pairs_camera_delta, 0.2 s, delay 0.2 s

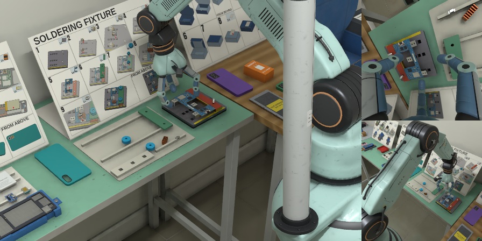R -6 -75 1747, 26 80 55, -96 12 26, 78, tips 0 -51 147, 39 22 147, -39 22 146. Base. Camera 1841, 1 -81 -59

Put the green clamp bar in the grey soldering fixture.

position x=-29 y=+11 z=-16 rotation rx=-1.7 ry=+16.8 rz=+6.4 grip=-29 thumb thumb_x=+0 thumb_y=+17 thumb_z=+0 index index_x=-14 index_y=-8 index_z=+0 middle middle_x=+13 middle_y=-8 middle_z=+0
